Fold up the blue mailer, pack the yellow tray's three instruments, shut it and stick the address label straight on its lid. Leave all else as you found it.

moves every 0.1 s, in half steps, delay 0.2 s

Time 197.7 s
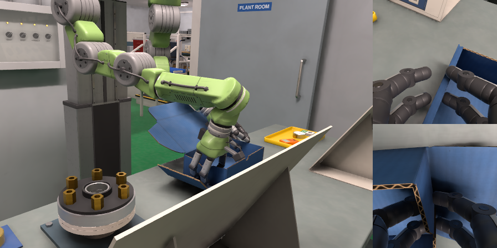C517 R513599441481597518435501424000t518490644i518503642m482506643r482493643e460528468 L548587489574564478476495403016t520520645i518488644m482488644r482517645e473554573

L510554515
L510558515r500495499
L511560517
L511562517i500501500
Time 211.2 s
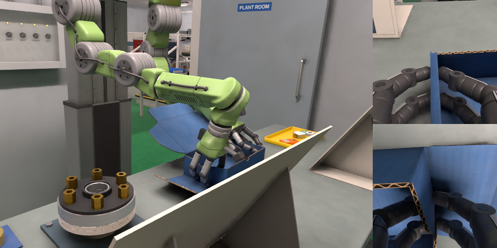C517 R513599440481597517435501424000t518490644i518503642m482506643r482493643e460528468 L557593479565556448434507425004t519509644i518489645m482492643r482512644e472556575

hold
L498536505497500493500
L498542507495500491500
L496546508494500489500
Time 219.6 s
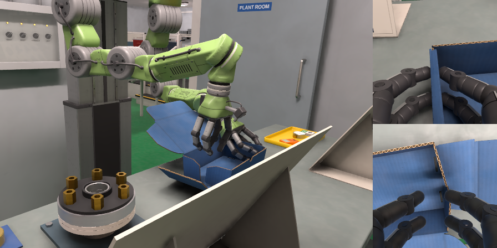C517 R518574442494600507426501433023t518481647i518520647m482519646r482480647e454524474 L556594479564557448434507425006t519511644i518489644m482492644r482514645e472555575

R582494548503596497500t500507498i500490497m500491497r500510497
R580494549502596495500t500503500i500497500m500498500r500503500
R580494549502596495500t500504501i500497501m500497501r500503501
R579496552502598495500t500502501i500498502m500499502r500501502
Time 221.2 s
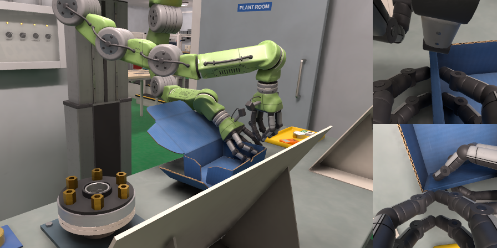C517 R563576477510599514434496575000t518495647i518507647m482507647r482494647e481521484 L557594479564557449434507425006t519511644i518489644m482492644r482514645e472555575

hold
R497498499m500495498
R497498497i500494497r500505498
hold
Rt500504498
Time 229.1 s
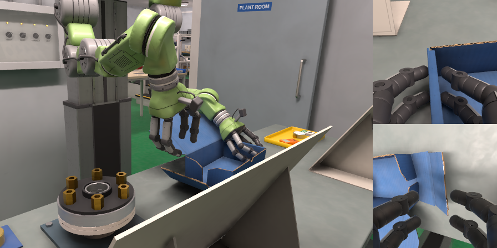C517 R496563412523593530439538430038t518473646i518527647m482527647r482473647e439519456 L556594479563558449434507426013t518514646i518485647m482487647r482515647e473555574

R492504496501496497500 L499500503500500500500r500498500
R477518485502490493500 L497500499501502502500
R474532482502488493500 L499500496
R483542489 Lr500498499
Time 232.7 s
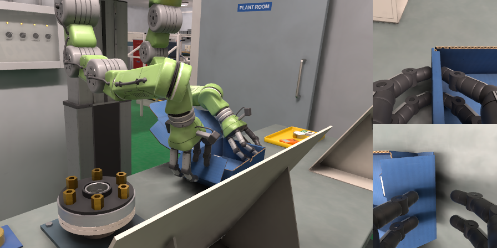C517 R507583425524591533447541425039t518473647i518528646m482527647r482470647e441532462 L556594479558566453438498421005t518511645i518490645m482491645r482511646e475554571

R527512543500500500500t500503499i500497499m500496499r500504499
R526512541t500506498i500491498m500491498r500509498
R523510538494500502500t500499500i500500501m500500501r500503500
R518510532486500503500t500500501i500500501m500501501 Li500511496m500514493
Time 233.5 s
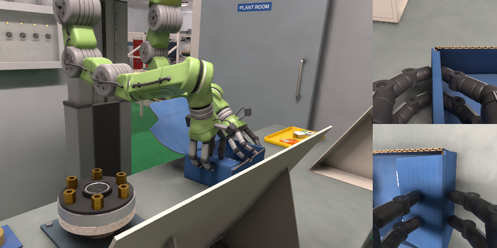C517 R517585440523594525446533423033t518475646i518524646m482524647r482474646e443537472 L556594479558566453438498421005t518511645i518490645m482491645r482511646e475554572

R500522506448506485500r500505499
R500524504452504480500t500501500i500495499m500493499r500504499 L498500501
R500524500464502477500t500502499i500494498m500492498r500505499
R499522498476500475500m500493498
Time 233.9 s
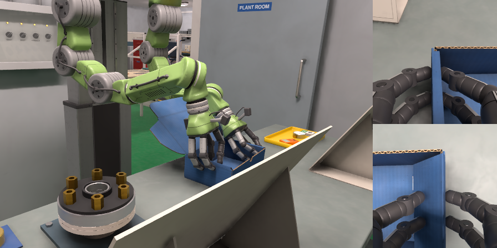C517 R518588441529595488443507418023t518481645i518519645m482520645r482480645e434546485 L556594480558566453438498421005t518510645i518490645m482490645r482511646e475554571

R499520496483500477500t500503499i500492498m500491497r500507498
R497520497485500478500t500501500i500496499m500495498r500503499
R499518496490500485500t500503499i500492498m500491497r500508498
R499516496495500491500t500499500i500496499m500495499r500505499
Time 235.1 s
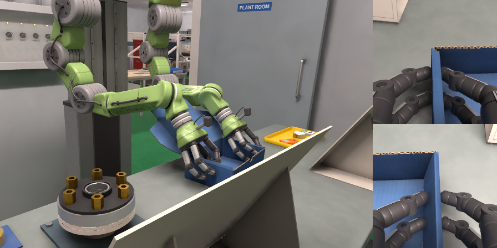C517 R518593439553576463442501418011t518486644i518513643m482513643r482481644e417557496 L556594480558566453438498421005t518510645i518490645m482491645r482511646e475554571

hold
R500506500499498503500t500508496i500486494m500485494r500519493
R500502500499496503500t500512494i500481491m500480491r500524490
R500500500i500480490m500479490r500524489
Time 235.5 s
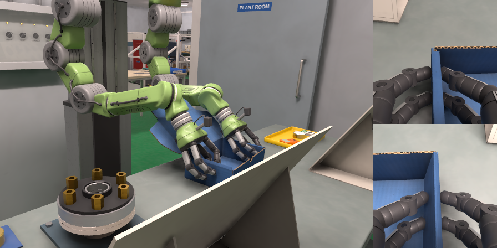C517 R518593438553576463442501418011t518486644i518513643m482513643r482481644e417557496 L556594480558566453438498421005t518510645i518490645m482491645r482511646e475554571

R498500501500498500500t500510495i500479489m500478489r500524489
Rt500511495i500479489m500478489r500525488
Rt500512494i500478488m500477488r500526487
Ri500477488r500527487
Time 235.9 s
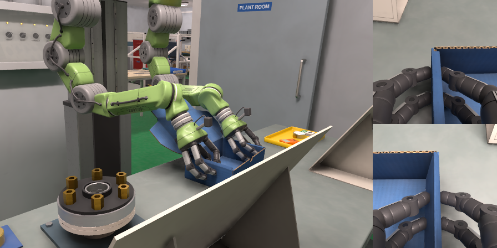C517 R518593438553577464444500417007t518488642i518512643m482511643r482483643e417556496 L556594480558567453438498421005t518510645i518490645m482490645r482511646e475554571

Rt500513493m500476487r500528486
Li500510496m500515492
hold
Lt500491496i500513495m500518491r500484493
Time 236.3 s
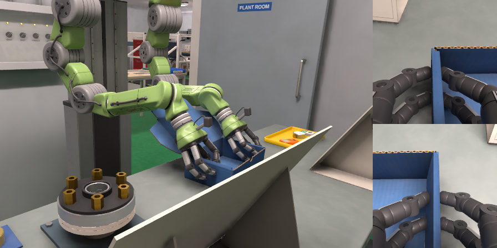C517 R518593438553577464444500417007t518489642i518511642m482511642r482484643e417557496 L556594480558567453438498421005t518510645i518490645m482490645r482511646e475554571

Rt500512494 Lt500489495i500516493m500520489r500482491
L498498501t500491496i500512495m500516492r500486493
L499498503500498500500t500497499i500504499m500506498r500495498
L499496503t500501500i500499500m500499500r500501500
L497496503t500502500i500499500m500499500r500501500
Lt500499500i500501500m500501500
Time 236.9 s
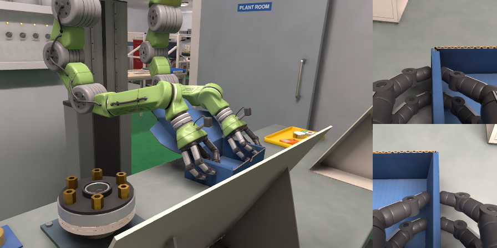C517 R518593438553577464444500417006t518489642i518511642m482511642r482484643e416557496 L556594480558566453439498421005t518510645i518489645m482490645r482511646e474554572

L499496503t500500499i500500499m500500499
L499494503500498500500t500502500i500498500m500498500r500502500
Lt500509501i500492501m500491500r500508500
L497496503t500506501i500495501m500495500r500506500
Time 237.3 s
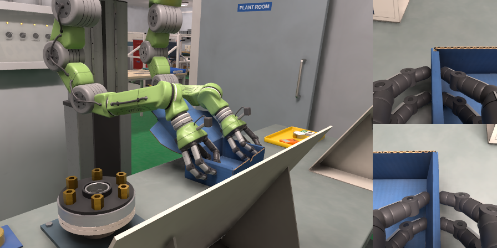C517 R518593438553577464444500417006t518488642i518511642m482510642r482484643e417557496 L556594480558567453439498421008t518512645i518488645m482488646r482513646e474554572

L497494503503500501500t500507501i500492501m500492500r500508500
L498486501503498503500
L498462501508496510500m500495501
L497440499513494517500t500502500
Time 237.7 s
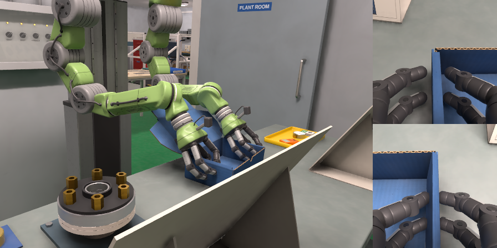C517 R518593438553577464444500417006t518488642i518510642m482510642r482484643e417557496 L556593481559567454440498420022t518519646i518482646m482482646r482520646e474554572

L498426494518494519500
L495426487517490523500t500499500i500501500m500502500r500498500
L488440468507468531500t500497499i500505499m500505499r500496499
L481456449496442540500t500499500i500502500m500502500r500499500
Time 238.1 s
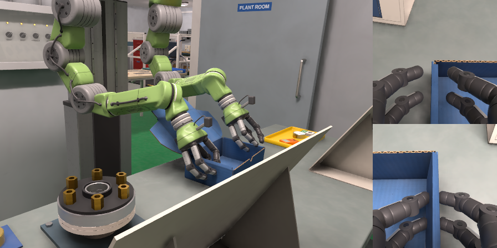C517 R518593438553577464444500417006t518488642i518510642m482510642r482484643e417557496 L556583480553575462443499418029t518523646i518478646m482477647r482523646e478549566

L477470432490426547500t500499500i500502500m500502500r500499500
L473476422488420549500t500493498i500510497m500510497r500490497
L472480419488418549500t500499500i500501500m500502500r500499500
L471480421486418548500t500497501i500503501m500503501r500498501
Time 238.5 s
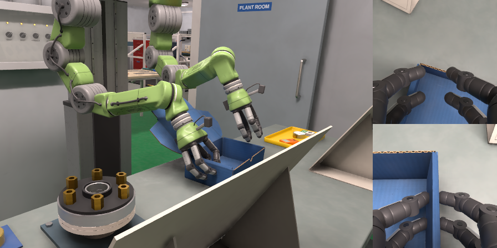C517 R518593438553577464444500417006t518488642i518510642m482510642r482484643e417557496 L552574471542588477476487404025t518521646i518480646m482480646r482521646e488540549

L473480422486418548500i500501502m500501502r500499502
L471482423486420548500t500497501i500503501m500503501
Ri500479489m500478488r500528485 L470486426487422545500t500495500i500504500m500504500r500496500
L468494431487430541500t500495500i500505500m500505500r500495500
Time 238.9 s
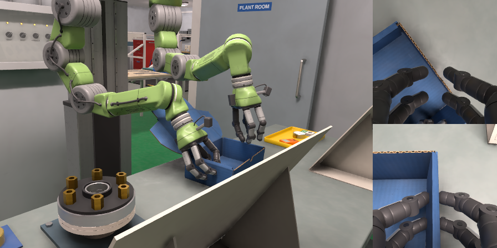C517 R518593438553577464444500417006t518488642i518510642m482510642r482484643e416557496 L546571455519597488539481410016t518517646i518485647m482485647r482517646e498528528

L466502438492448529500t500495500i500505500m500506500r500495500
L465508445496466518500t500495500i500505500m500506500r500495500
L462512450500474513500t500495500i500505500m500506500r500495500
L463516452500478511500t500495500i500505500r500495500
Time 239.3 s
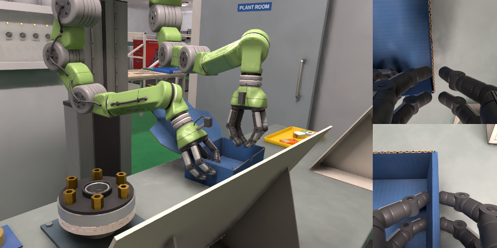C517 R518593438553577464444500417006t518488642i518510642m482510642r482484643e416557496 L539571440498599486580493441006t518511647i518490647m482490647r482512647e504521516

L464518456499480509500t500496500r500495500
L472516464498484507500t500493497i500510495m500511495r500490496
L482508481500490504500t500491496i500514494m500513494r500488495
Lt500496498i500507497m500506497r500494497
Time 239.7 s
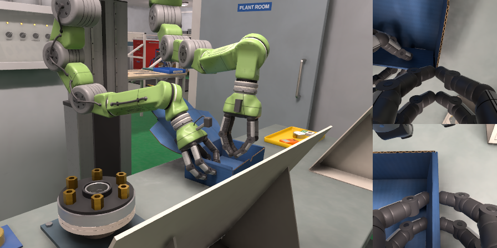C517 R518593438553577464444500417006t518488642i518510642m482510642r482484643e416557496 L531574429492599486589501455000t518507647i518493648m482494648r482508647e504516508

Li500507497m500506497
hold
Li500506497m500506497
Lr500495497
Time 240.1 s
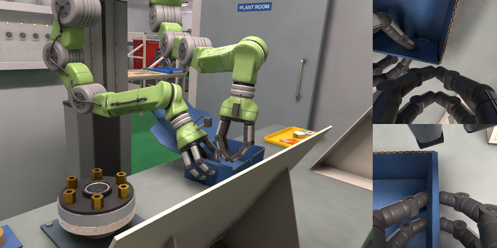C517 R518593438553577464444500417006t518488642i518510642m482510642r482484643e416557496 L529575427490599486591504459000t518506647i518494647m482495647r482507647e503514506

L497506503
L489518504501500502500t500497498r500495498
L485526506m500505497r500495498
L488522507501500502500
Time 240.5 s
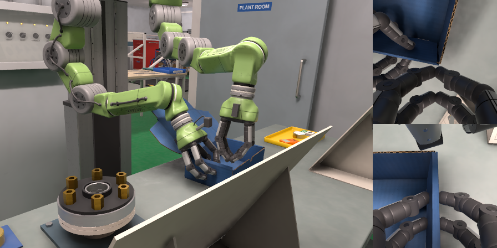C517 R518593438553577464444500417006t518488642i518510642m482510642r482484643e416557496 L529576427490599486591503459000t518506647i518494647m482495647r482507646e503515506

L494520507i500505498m500505498
L496516506m500505498r500495498
L496516508
Rm500478489r500528484 L496524508t500488494i500518491m500518491r500482491
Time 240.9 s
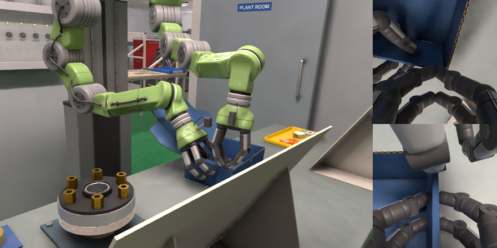C517 R518593438553577464444500417006t518488642i518510642m482510642r482485643e416557496 L527580427489598487591505459000t518506646i518494647m482495646r482507646e502517506

L496528508t500478488i500530481m500530480r500470481
L495530508t500474484i500536475m500536474r500464475
Rm500479489 L493530509
Rr500526485 L493530509t501475485
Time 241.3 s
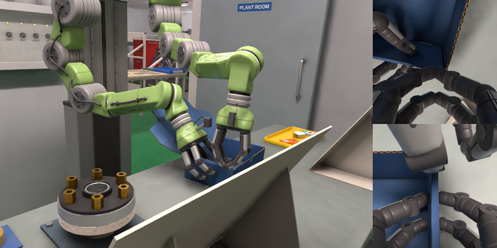C517 R518594438553577464444500417005t518489642i518510642m482510642r482486643e416556496 L527581427490598486591503459000t518505645i518495645m482496646r482506646e502518506

hold
Li500536476r500465476
hold
hold
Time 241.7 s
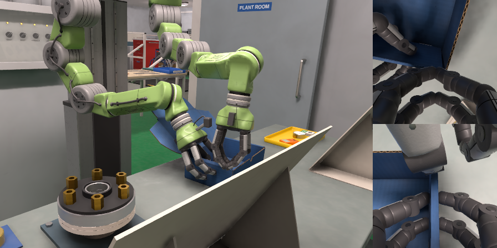C517 R518594438553577464444500417005t518489642i518510642m482509642r482487643e417557496 L527581427490599486591503459000t518505645i518495645m482496646r482506645e502518506

Ri500480490 L493534509
L492538512
L492544514
L492548514
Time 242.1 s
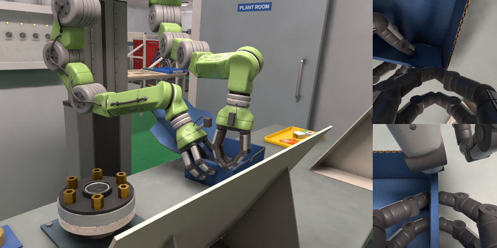C517 R518594438553577464444499417004t518489642i518510642m482509642r482487643e417557496 L527581427490599486591503459000t518505645i518495645m482496646r482506645e502518506

Rr500522487 L490548514
L490550514
hold
Rr500522486
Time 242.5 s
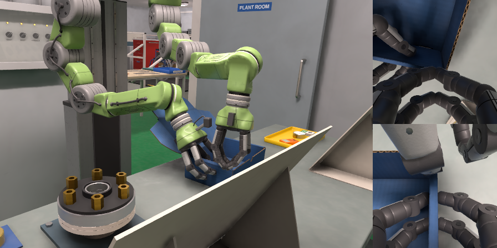C517 R518594438553577463444499417004t518489642i518509642m482508642r482489642e417557495 L527581427491599485591502459000t518505645i518495645m482496646r482506645e502518507

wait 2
Rt500506497i500487494m500487494r500516491
Rt500502499i500492497m500492497r500511494
Rt501500500i500496499m500496499r500508496
Rt501499500i500498500m500498500r500505497
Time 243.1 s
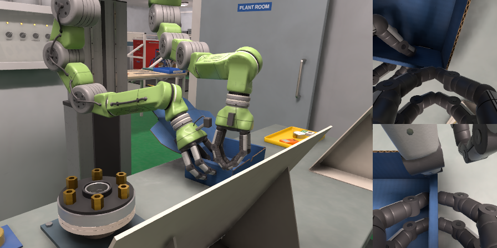C517 R518594438553577463444499417004t518489642i518509642m482509642r482489642e417557495 L527581427491599486591502459000t518505645i518495645m482496646r482506645e502518507

Rt500498501i500499500m500499500r500503498
Rt500498501i500499500m499500500r500501499
Rt500498501i500499499m500499499r500499501
Rt500504500i500493498m500493498r500505500
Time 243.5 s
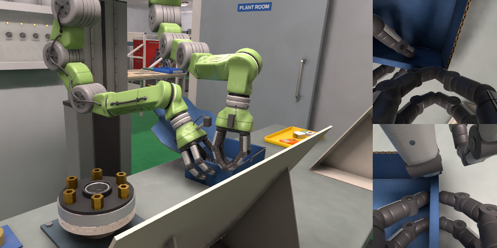C517 R518593438553577464444500417009t519487643i518512643m482511643r482488642e417557496 L527582428491599486591502459000t518505645i518496645m482496646r482506645e502519507

Rt500504500i500494499m500494499r500504500
hold
Rt500501500
R502502499 L502502499500500500500
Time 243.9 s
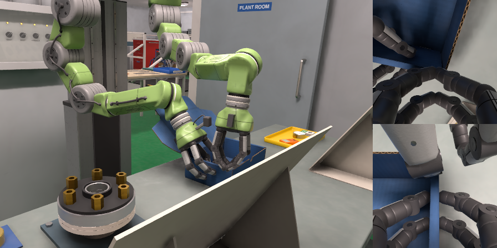C517 R517593439553577464444500417007t519489644i518511644m482510644r482488643e417557496 L527582428491599486591502459000t518505645i518496645m482496646r482506645e502519507

hold
hold
hold
hold
R498504501i500496498 L491526510500500504500t500474485
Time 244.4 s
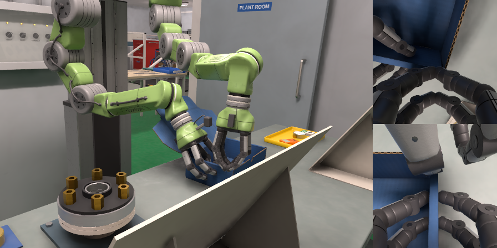C517 R518593438553577464444500417006t519488644i518511644m482510644r482488644e416557496 L528582427492599486591502459000t518505645i518496646m482496646r482506645e502518507

L486544514500500506500t500479488i500530481m500530481r500471482
L484550514t500482491i500525486m500525485r500475486
R500506500 Lt500485493i500522489m500522488r500479489
Rm500496498 L485550512505500507500t500486494i500519491m500519490r500481491
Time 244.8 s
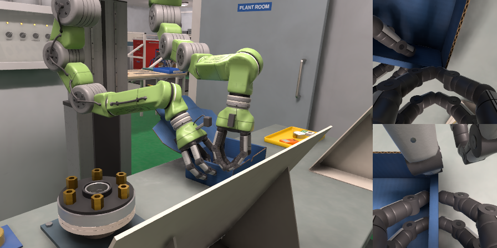C517 R518593438553577464444500417007t519488644i518511644m482510644r482488644e416556496 L528582427491598484591502459000t518505645i518496645m482496646r482506645e502519507

Lt500488495i500517492m500517491r500483492
Lt501489496i500515493m500516492r500484493
R501502497i500496499 Li500514494m500515493r500485493
hold
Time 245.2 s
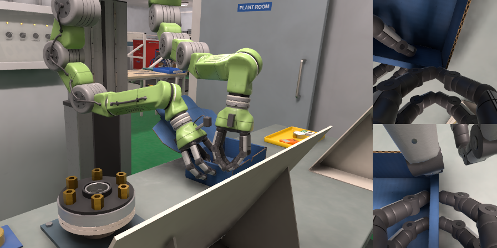C517 R518593438553576464444500417007t519488644i518511644m482510644r482488644e417556495 L527582427491598485591502459000t518506645i518496645m482496646r482506646e502518507

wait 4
Lt501490496
Li500513494m500515492r500486493
Rm500497499 Lt501491496m500514492
Rt500501500i500498500m500498500r500502500 L490536512t501493497i500509496m500511494r500489494
Rt500499500i500501500m500501500r500499500 L491518510t500499499i500501499m500504497r500496497
L494496507t501508501i500489502m500492500r500507500
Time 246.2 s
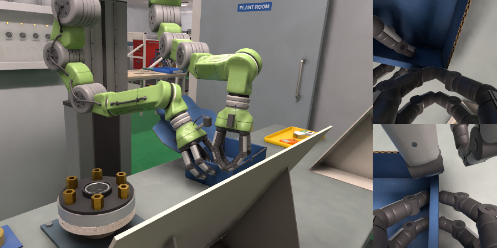C517 R518593438553577464444500417007t519488644i518511644m482510644r482488644e417557495 L527582427491598485591502459000t518506645i518496645m482495646r482506646e502519507

Rt500501500i500500499m500500499r500501500 L500474506
R498496501t500500499i500501500m500501500r500501500 L513454512t501512502i500486502m500488501r500511501
R496492506t500498500i500502500m500502500r500499500 L528446524t500505501i500493501m500493501r500506501
R496478508t500492500i500508501m500509501r500492500 L544450543t500505500i500493500m500492500r500507500
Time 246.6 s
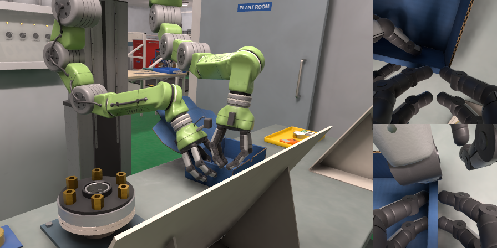C517 R518594437553577464444500417008t519487645i518512644m482511644r482486644e417557495 L527579428489598487591505459011t519514646i518487646m482489646r482512646e502518507

R500458506t500491502i500509502m500510502r500490502 L557456562t500502500i500497500m500496500r500503500
R501440502i500508502m500509502r500493502 L565468576502508499500t500504500i500496500m500495500r500505500
R500428500 L563484588503522497500t500502500m500497500r500503500
R496424495t500497501i500504501m500504501r500498501 L558498598504532494500t500504500i500496500m500495500r500505500
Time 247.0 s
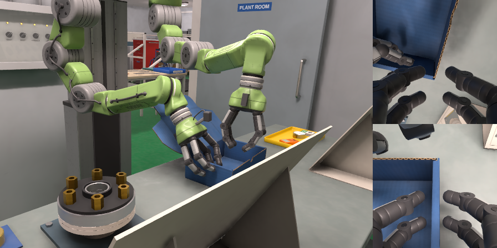C517 R517588438553577464444500417024t519479646i518519645m482519645r482479645e416556496 L537569437489598486591505459024t519520646i518480647m482481647r482519646e506518512

R489418487t500498501i500502501m500502501 L557504607505536492500t500501500i500498500m500498500r500502500
R477412472t500496500i500504500m500504500r500496500 L556506611505536492500t500505500i500495500m500495500r500505500
R464404456t500499500i500501500m500501500r500499500 L557508613506536493500t500501500i500498500m500499500r500502500
R452404441497502499500t500495500i500505500m500505500r500495500 L558510615506538493500t500505500i500495500m500495500r500505500
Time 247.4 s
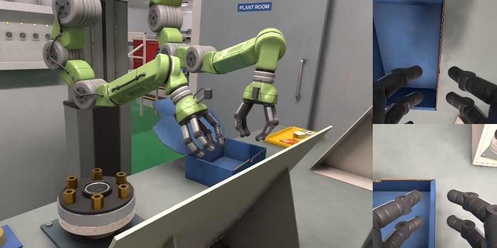C517 R516572436553577464444500417031t519476647i518524647m482523646r482477647e419552494 L549569457491599490580501440031t519524646i518476647m482477647r482523646e510521523

R445412433496506500500t500499500i500501500m500501500r500499500 L557510613506538493500t500501500i500499500m500499500r500501500
R435426428488520496500t500494500i500506500m500506500r500494500e508486482 L557510613505538492500t500506500i500494500m500494500r500506500e505494554
R424440428479538491500t500499500i500501500m500501500r500499500e483498506 L557510613505538492500t500501500i500499500m500499500r500501500e503494531
R418452428472550487500t500495500i500506500m500506500r500494500e481504513 L554508610505536492500t500505500i500494500m500494500r500506500e507494547
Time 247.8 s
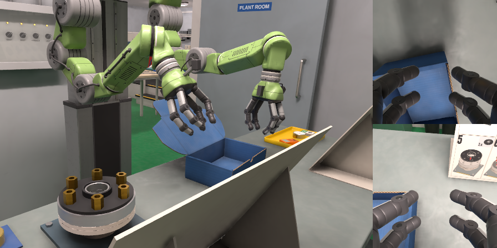C517 R506553423553575461442499419038t519473647i518527647m482527646r482473646e421547490 L561570480493600494562500422039t519528646i518473647m482473647r482527647e511523535

R413458428469554486500t500499500i500501500m500501500r500499500e475516520 L552508606505534492500t500501500i500499500m500499500r500501500
R413462426469554486500t500495500i500506500m500506500r500494500e482520515 L545508592504530494500t500506500i500494500m500494500r500506500
R414464423469554486500t500499500i500501500m500501500r500499500e486516509 L534506568505522496500t500505500i500495500m500494500r500506500
R416464423470554488500t500495500i500506500m500506500r500494500 L522502541503514497500
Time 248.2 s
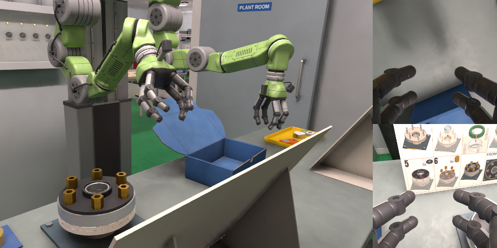C517 R489543407541561432418493443046t519469647i518531647m482531646r482469647e417548492 L573572502498600498541499409047t519532646i518468647m482469647r482531647e511522546

R416464423470554488500t500495500i500505500m500505500r500495500
R416464424469554486500
R419466426469552486500
R430470438473544491500
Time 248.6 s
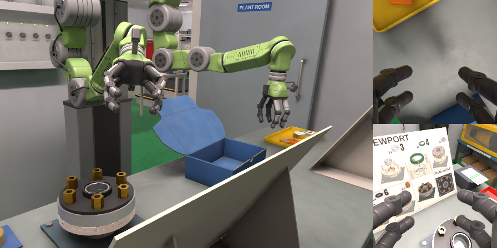C517 R472534391517542411403493479057t519463647i518536647m482536646r482464647e416551492 L577573509499600499533499406056t519536646i518464647m482463647r482537647e512522550

R449476455480534492500
R469486473488520496500
R486494490493510498500
R496498500
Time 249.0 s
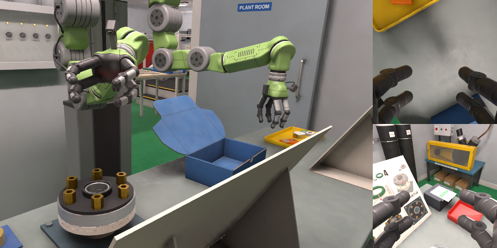C517 R458528378493527404400500507060t519462647i518537647m482537646r482462646e419552488 L576573509500600500533500406057t519536646i518464647m482463647r482537647e512522550

hold
hold
B500504500
B501515499
B502529497
